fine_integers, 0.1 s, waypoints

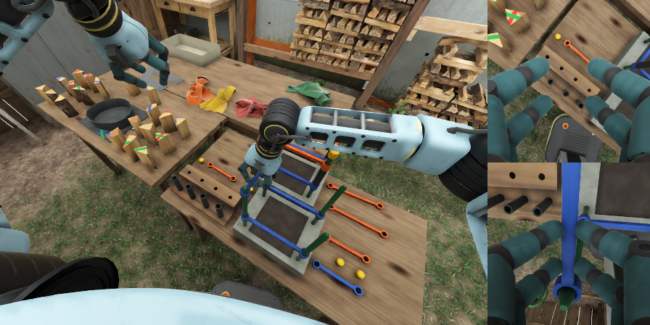R 417 43 350, 5 17 -98, -33 -93 -17, 7, tips 19 -11 131, 19 12 130, -19 11 131, -19 -12 131. L 479 298 590, 50 7 -87, 29 -95 8, 30, tips 18 23 131, 19 -23 131, -19 -23 131, -19 23 131. Base. Camera 127 17 799, 59 12 -80, 20 -98 0
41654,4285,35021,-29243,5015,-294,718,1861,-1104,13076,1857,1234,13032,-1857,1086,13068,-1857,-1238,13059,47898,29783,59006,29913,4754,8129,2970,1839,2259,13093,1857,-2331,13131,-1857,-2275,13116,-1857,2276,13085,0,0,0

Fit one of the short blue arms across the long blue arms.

41704,4289,27299,-29199,5371,-536,0,1861,-371,12731,1857,-75,12479,-1857,-361,12385,-1857,110,12490,47920,29745,59003,29921,4697,8145,2991,1838,2358,13106,1857,-2334,13126,-1857,-2279,13110,-1857,2284,13080,-37,4,-2
